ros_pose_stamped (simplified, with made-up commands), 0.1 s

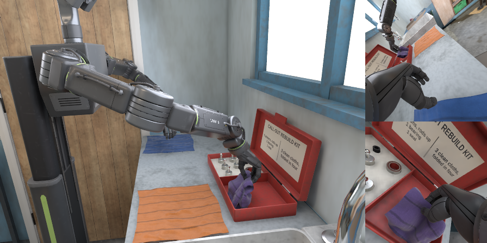R 611 -216 85, -16 0 -99, 99 0 -16, 0, tips 13 39 102, 17 52 105, 4 49 105, -11 46 102, -24 46 92. L 355 230 102, 0 0 -100, -26 97 0, 40, tips 12 -13 104, 18 -65 105, 3 -65 105, -11 -66 102, -23 -68 92. Base. Camera 348 -926 514, 8 96 -28, 99 -9 -5
right_pose: {position: {x: 0.6109, y: -0.2165, z: 0.0846}, orientation: {x: -0.704, y: -0.706, z: 0.055, w: 0.055}}
right_gripper: {position: 0.0000}
right_thumb: {thumb_x: 0.0134, thumb_y: 0.0385, thumb_z: 0.1016}
right_index: {index_x: 0.0169, index_y: 0.0517, index_z: 0.1055}
right_middle: {middle_x: 0.0039, middle_y: 0.0494, middle_z: 0.1045}
right_ring: {ring_x: -0.0109, ring_y: 0.0455, ring_z: 0.1024}
right_little: {little_x: -0.0236, little_y: 0.0461, little_z: 0.0921}
left_pose: {position: {x: 0.3551, y: 0.2296, z: 0.1016}, orientation: {x: 0.132, y: -0.991, z: 0.000, w: 0.001}}
left_gripper: {position: 0.0397}
left_thumb: {thumb_x: 0.0125, thumb_y: -0.0131, thumb_z: 0.1043}
left_index: {index_x: 0.0182, index_y: -0.0652, index_z: 0.1050}
left_middle: {middle_x: 0.0035, middle_y: -0.0654, middle_z: 0.1051}
left_ring: {ring_x: -0.0107, ring_y: -0.0657, ring_z: 0.1020}
left_little: {little_x: -0.0233, little_y: -0.0678, little_z: 0.0920}
base: {forward: 0.0000, left: 0.0000, turn_left: 0.000}

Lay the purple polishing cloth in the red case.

right_pose: {position: {x: 0.6231, y: -0.2166, z: 0.0728}, orientation: {x: -0.704, y: -0.705, z: 0.058, w: 0.058}}
right_gripper: {position: 0.0004}
right_thumb: {thumb_x: 0.0172, thumb_y: 0.0630, thumb_z: 0.0867}
right_index: {index_x: 0.0167, index_y: 0.0329, index_z: 0.0971}
right_middle: {middle_x: 0.0040, middle_y: 0.0415, middle_z: 0.1005}
right_ring: {ring_x: -0.0107, ring_y: 0.0446, ring_z: 0.1016}
right_little: {little_x: -0.0235, little_y: 0.0461, little_z: 0.0921}
left_pose: {position: {x: 0.3549, y: 0.2294, z: 0.1017}, orientation: {x: 0.132, y: -0.991, z: 0.000, w: 0.001}}
left_gripper: {position: 0.0400}
left_thumb: {thumb_x: 0.0126, thumb_y: -0.0134, thumb_z: 0.1043}
left_index: {index_x: 0.0181, index_y: -0.0653, index_z: 0.1049}
left_middle: {middle_x: 0.0035, middle_y: -0.0655, middle_z: 0.1050}
left_ring: {ring_x: -0.0107, ring_y: -0.0656, ring_z: 0.1020}
left_little: {little_x: -0.0233, little_y: -0.0680, little_z: 0.0920}
base: {forward: 0.0001, left: -0.0001, turn_left: 0.000}
